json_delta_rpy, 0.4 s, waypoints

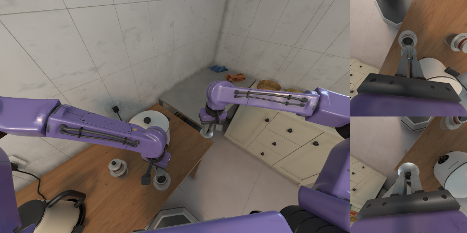R 437 -197 1065, 0 0 -100, 0 100 0, 16. L 322 36 995, 0 0 -100, 50 87 0, 12. Base. Camera 124 -7 1521, 67 -8 -74, -12 -99 0

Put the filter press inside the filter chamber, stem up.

{"right": {"position": {"x": 2.7, "y": -3.6, "z": -2.2}, "rotation": {"roll": 0.2, "pitch": 0.2, "yaw": 0.0}, "grip": 0.10}, "left": {"position": {"x": 3.0, "y": -2.6, "z": -1.1}, "rotation": {"roll": 0.2, "pitch": 0.2, "yaw": 0.0}, "grip": 0.08}, "base": {"forward": 1.0, "left": 0.0, "turn_left": -0.2}}
